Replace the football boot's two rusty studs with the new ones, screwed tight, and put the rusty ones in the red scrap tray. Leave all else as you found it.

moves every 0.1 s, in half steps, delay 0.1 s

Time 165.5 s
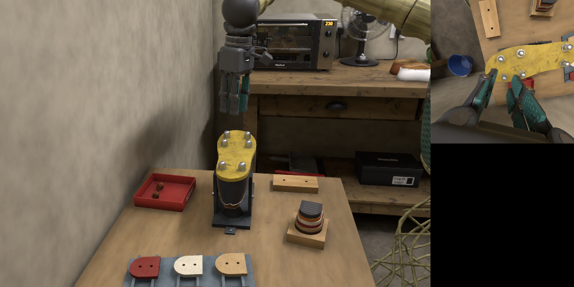C524 R516571472487599497442490419030e573496580

R567454514495500524500
R561466511495500522500
R555472510494500519500
R547476512496500516500
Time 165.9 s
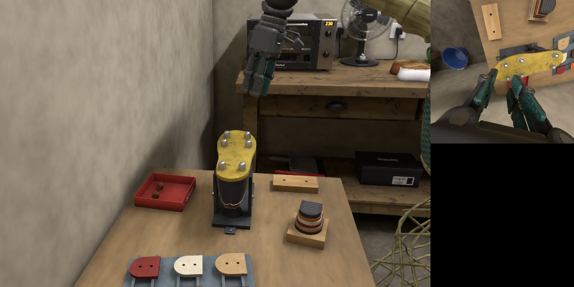C524 R528563475470595493445477420030e584489590

R539480509496500514500
R530484505497500512500e524498523
R522488505499500508500
R512494501
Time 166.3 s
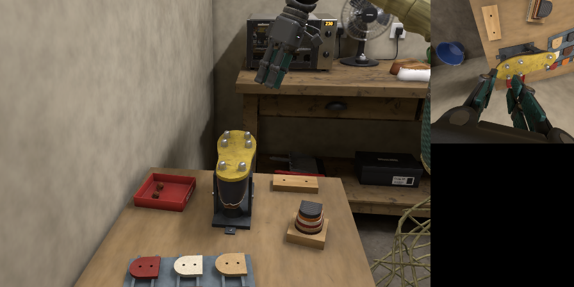C524 R534560476463593492447472420030e590488595

hold
hold
hold
hold
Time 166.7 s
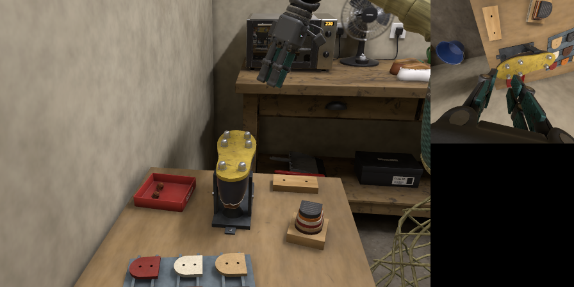C524 R535560476463593492447472420030e590488595

hold
hold
hold
hold
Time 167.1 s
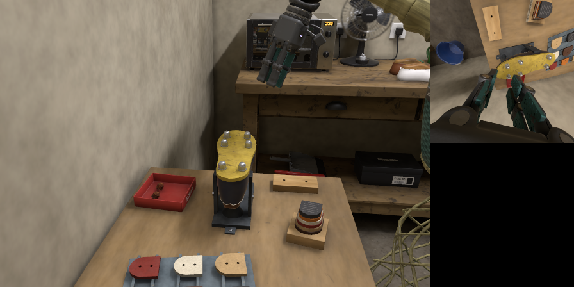C524 R535560476463593492447472420030e590488595

hold
hold
hold
hold
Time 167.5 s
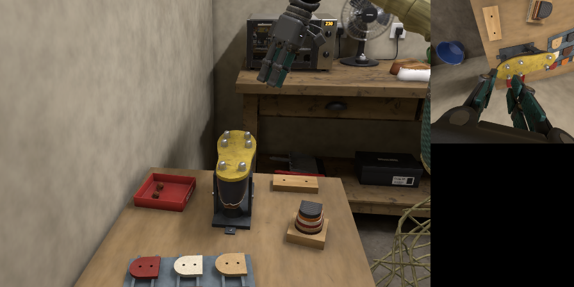C524 R535560476463593492447472420030e590488595

done
